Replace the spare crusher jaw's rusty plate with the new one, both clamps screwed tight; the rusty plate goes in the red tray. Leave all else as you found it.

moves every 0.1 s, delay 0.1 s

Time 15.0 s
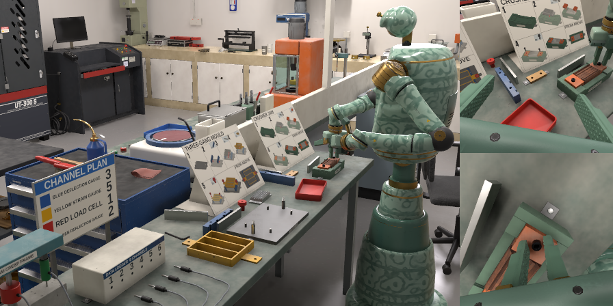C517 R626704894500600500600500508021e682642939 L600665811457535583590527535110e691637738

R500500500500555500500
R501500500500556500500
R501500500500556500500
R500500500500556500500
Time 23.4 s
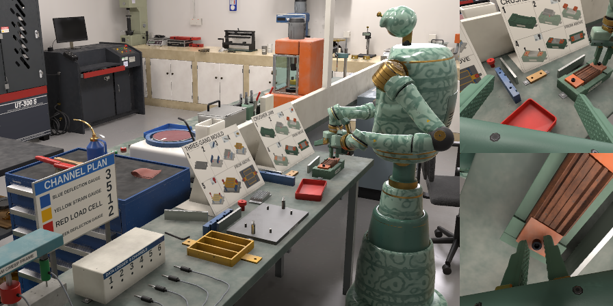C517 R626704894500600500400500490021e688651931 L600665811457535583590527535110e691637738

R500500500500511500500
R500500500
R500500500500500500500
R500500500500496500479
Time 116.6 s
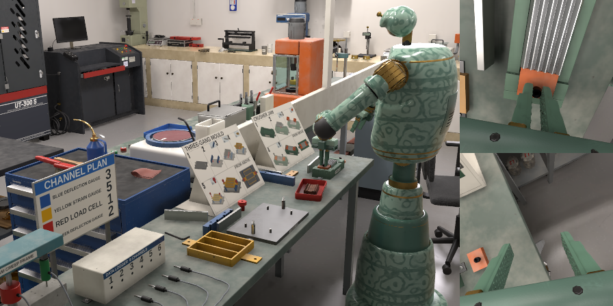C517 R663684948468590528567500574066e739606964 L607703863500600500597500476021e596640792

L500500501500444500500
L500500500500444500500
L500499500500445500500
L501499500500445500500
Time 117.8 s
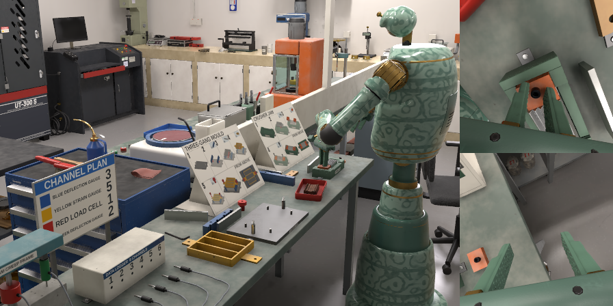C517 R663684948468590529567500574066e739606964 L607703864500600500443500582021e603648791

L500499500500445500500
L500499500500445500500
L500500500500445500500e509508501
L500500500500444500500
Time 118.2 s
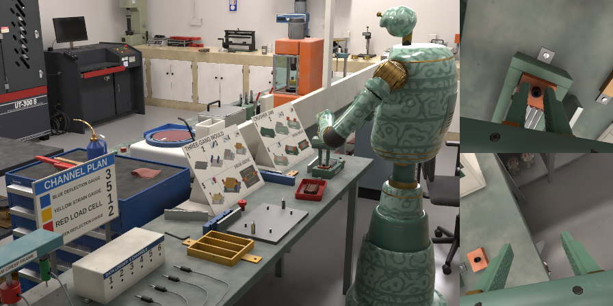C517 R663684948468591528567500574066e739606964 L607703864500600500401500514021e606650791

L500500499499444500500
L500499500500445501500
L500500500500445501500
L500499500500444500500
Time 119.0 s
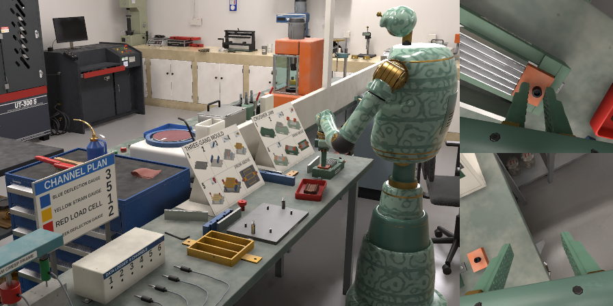C517 R663684948468590529567500574066e739605964 L607703864500600500507500400021e616656792

L500499500500448501500
L500499500500468501500
L501500500500489500500
hold
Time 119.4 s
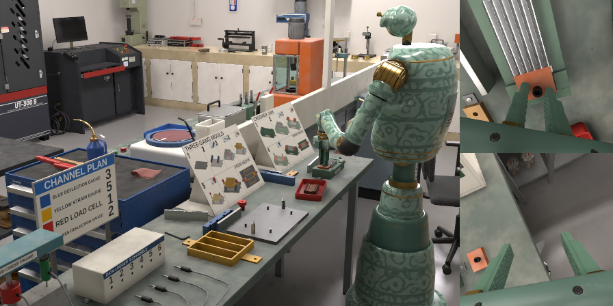C517 R663684948468590528567500574066e739605964 L607703864500600500554500416021e620658793

hold
L500500499500523500479
L500500499500547500500
L499499500500556500500
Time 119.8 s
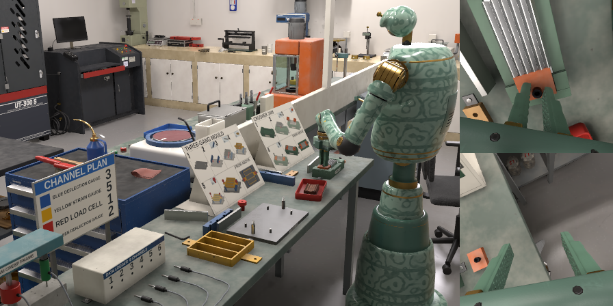C517 R663684948468590529567500574066e739605964 L607703863500600500534500406012e617657793

L499500500500556500500
L499500500500555500500
L499500500500556500500
L499500500500556500500
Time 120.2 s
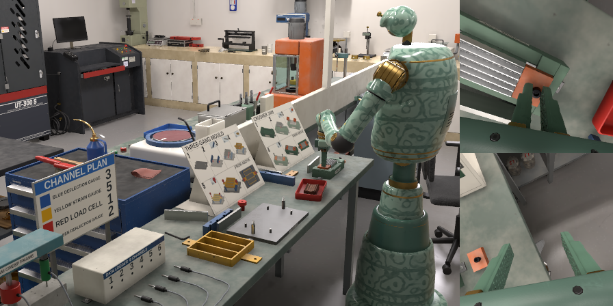C517 R663684948468590529567500574066e739605964 L607703863500600500443500418012e611653792

L499500500500556500500
L499500500500556500500e492495500
L499500500500556500500
L500500500500555500500
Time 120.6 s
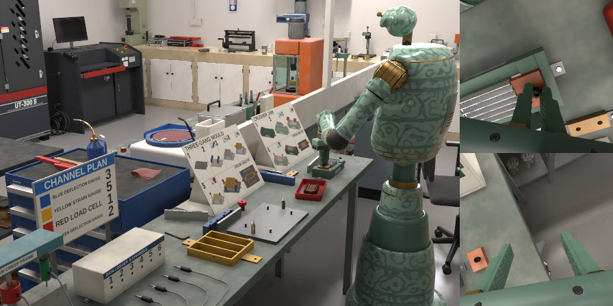C517 R663684948468590529567500574066e739606964 L607703863500600500403500477012e606651791

L500500500500555500500
L500500500500556500500
L500500500500556500500
L500500500500555500500e495496501
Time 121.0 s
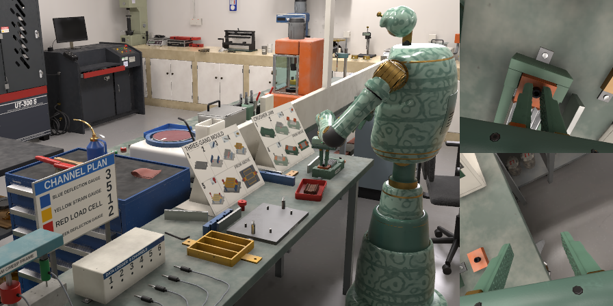C517 R663684948468590529567500574066e739606964 L607703864500600500424500565012e602647791

L500500500500555500500
L500500500500556500500
L500500500500556500500
L500500500500555500500
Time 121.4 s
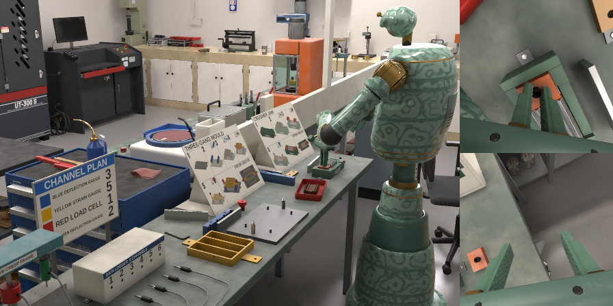C517 R663684948468590529567500574066e739606964 L607703864500600500487500599012e600645792

L500500500500555500500e497497501
L500500499500556499500
L500500499500556499500
L500500499500555500500
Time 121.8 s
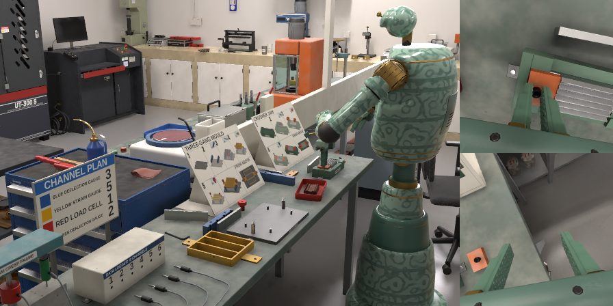C517 R663684948468590529567500574066e739606964 L607703864500600500565500576012e598643792

L500500499500555500500
L500500499500556500500
L500500499500556500500e498497501
L500500499500555500500
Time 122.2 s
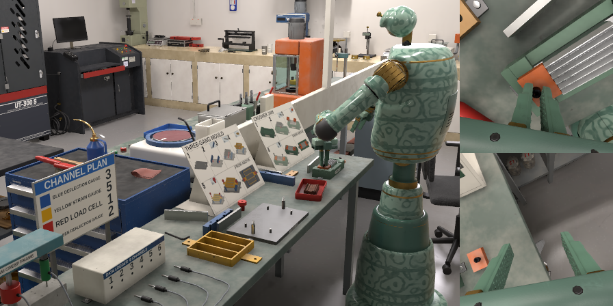C517 R663684948468590529567500574066e739606964 L607703864500600500600500503012e596641793

L500500499500552500500
L500500499500532500500
L500500499499511500500
L500500499499502500500
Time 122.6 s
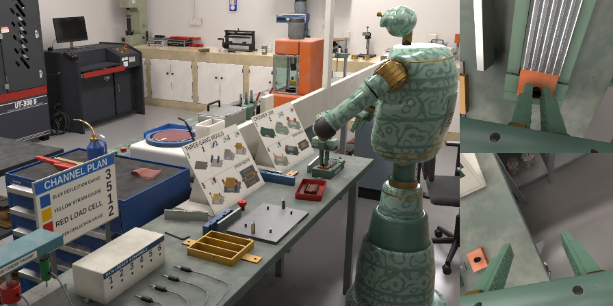C517 R663684948468591528567500574066e739606964 L607703864500600500584500446012e595640793

hold
hold
L500500499500476500510
L500500499500453500509
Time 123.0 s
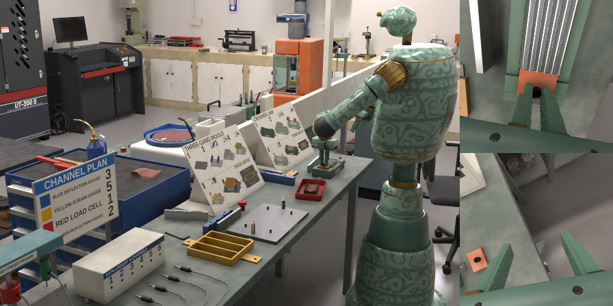C517 R663684948468590528567500574066e739605964 L607703864500600500586500449012e595640793

L500500499500445500500e505507498
L500500500500445501500
L500499501500444501500
L500499500500444500500
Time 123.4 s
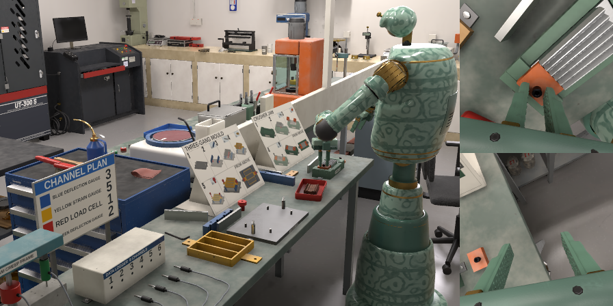C517 R663684948468590529567500574066e739606964 L607704864500600500596500528021e597642792

L500500500500444500500
L500500500500445501500e507506499
L501499500500445501500
L501499500500444500500
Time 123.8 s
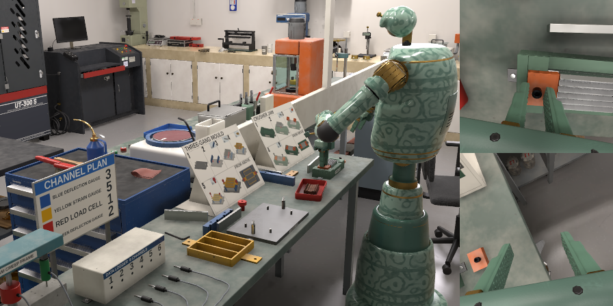C517 R663684948468590529567500574066e739605964 L606703864500600500543500590021e599644792

L500500500500444500500
L500500500500445500500
L501500500500445500500e508507500
L500500500500445501500
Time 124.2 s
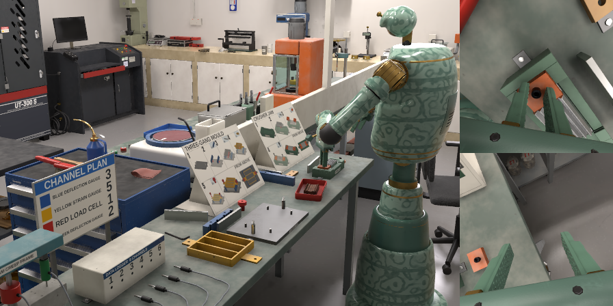C517 R663684948468591528567500574066e739605964 L607704864500600500453500588021e602647791

L500500500499444501500
L500499500500444500500
L500499500500445500500
L500500499500445500500
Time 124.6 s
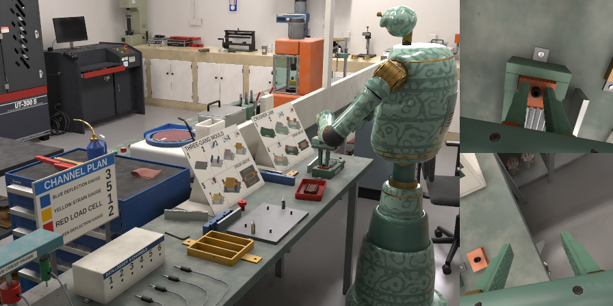C517 R663684948468591528567500574066e739605964 L607703864500600500406500534021e605649791

L500500500500444500500e510508500
L501500500500444500500
L500499500500445501500
L500499500500445501500
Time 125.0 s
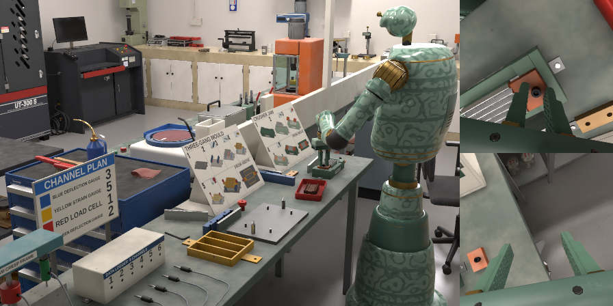C517 R663684948468591528567500574066e739606964 L607703864500600500417500444021e609652791

L500500500500444500500
L501500500500444500500
L500499500500445500500
L500500500500445500500e516510503
